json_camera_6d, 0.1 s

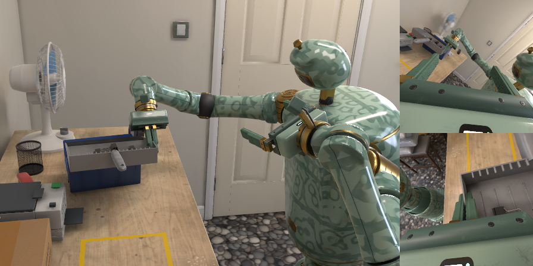R -137 50 1325, 20 92 -35, -94 8 -33, 3. L 145 -29 947, -51 -28 81, 80 -51 33, 110. Camera 1585, 4 -92 -38
{"right": {"position": [-0.137, 0.050, 1.325], "rotation": [0.273, -0.393, -0.878, -0.941, 0.078, -0.328], "gripper": 0.003}, "left": {"position": [0.145, -0.029, 0.947], "rotation": [-0.321, -0.814, -0.484, 0.797, -0.508, 0.326], "gripper": 0.110}}

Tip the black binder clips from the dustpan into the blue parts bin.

{"right": {"position": [-0.138, 0.043, 1.324], "rotation": [0.269, -0.429, -0.862, -0.941, 0.073, -0.330], "gripper": 0.000}, "left": {"position": [0.145, -0.029, 0.947], "rotation": [-0.320, -0.815, -0.484, 0.798, -0.507, 0.326], "gripper": 0.110}}
